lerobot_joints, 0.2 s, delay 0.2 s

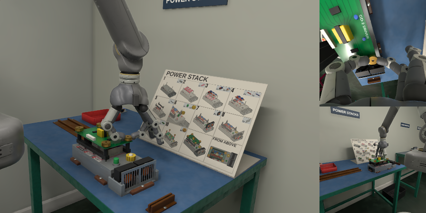R joints 20 20 6 126 -14 40 12, 466 -107 101, -1 0 -100, 83 -55 0, 16, tips 0 -20 157, 30 97 175, 0 19 159, -30 98 175. Torso joints 747. Base. Camera -129 -564 391, 84 49 -24, 52 -85 6
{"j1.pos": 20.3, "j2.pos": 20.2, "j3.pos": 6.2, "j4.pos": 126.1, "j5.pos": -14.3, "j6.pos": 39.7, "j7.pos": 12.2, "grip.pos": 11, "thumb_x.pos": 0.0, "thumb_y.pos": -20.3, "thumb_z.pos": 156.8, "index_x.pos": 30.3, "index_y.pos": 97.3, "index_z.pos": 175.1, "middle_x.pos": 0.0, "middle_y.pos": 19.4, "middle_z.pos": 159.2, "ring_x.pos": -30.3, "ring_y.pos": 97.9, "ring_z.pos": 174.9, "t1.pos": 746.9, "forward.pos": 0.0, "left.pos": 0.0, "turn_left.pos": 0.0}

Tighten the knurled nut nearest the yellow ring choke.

{"j1.pos": 14.6, "j2.pos": 19.9, "j3.pos": 0.0, "j4.pos": 126.1, "j5.pos": -10.7, "j6.pos": 39.8, "j7.pos": 35.3, "grip.pos": 1, "thumb_x.pos": 0.0, "thumb_y.pos": -2.2, "thumb_z.pos": 145.5, "index_x.pos": 30.3, "index_y.pos": 94.4, "index_z.pos": 176.2, "middle_x.pos": 0.0, "middle_y.pos": -11.6, "middle_z.pos": 138.9, "ring_x.pos": -30.3, "ring_y.pos": 95.8, "ring_z.pos": 175.5, "t1.pos": 747.1, "forward.pos": 0.0, "left.pos": 0.0, "turn_left.pos": 0.0}
